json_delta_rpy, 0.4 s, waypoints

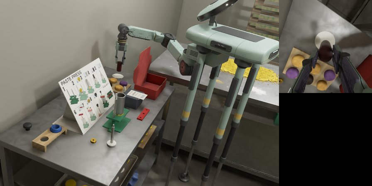R 745 122 910, 0 0 -100, -64 -77 0, 35. Base. Camera -537 1516 1654, 53 -71 -46, -75 -65 13

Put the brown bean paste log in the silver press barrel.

{"arm": {"position": {"x": -17.1, "y": -11.7, "z": 157.5}, "rotation": {"roll": -0.4, "pitch": -0.4, "yaw": 2.8}}, "base": {"forward": 0.0, "left": 0.1, "turn_left": 0.0}}
